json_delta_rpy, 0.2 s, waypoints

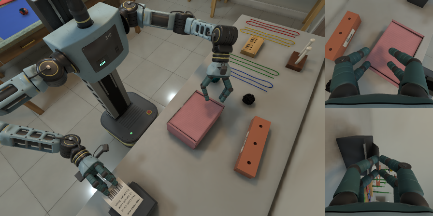R 521 -408 110, 100 -4 -8, 8 0 100, 0, tips 19 -7 131, 19 8 131, -19 7 131, -19 -7 130. L 641 71 153, 29 -57 -77, -89 -46 0, 40, tips 18 28 131, 19 -28 131, -19 -28 131, -19 28 131. Base. Camera 719 -317 688, -35 37 -86, 80 59 -7

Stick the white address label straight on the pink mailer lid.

{"right": {"position": {"x": 6.8, "y": 34.8, "z": 26.9}, "rotation": {"roll": 0.1, "pitch": 1.0, "yaw": 0.0}, "thumb": {"thumb_x": 0.0, "thumb_y": 2.1, "thumb_z": -1.1}, "index": {"index_x": 0.0, "index_y": -2.4, "index_z": -1.2}, "middle": {"middle_x": 0.0, "middle_y": -2.2, "middle_z": -1.2}, "ring": {"ring_x": 0.0, "ring_y": 2.2, "ring_z": -1.2}}, "left": {"position": {"x": 0.4, "y": -0.2, "z": -0.5}, "rotation": {"roll": 0.0, "pitch": 0.1, "yaw": 0.0}, "thumb": {"thumb_x": 0.0, "thumb_y": -0.2, "thumb_z": 0.0}, "index": {"index_x": 0.0, "index_y": 0.8, "index_z": 0.0}, "middle": {"middle_x": 0.0, "middle_y": 0.0, "middle_z": -0.4}, "ring": {"ring_x": 0.0, "ring_y": -0.9, "ring_z": 0.3}}}
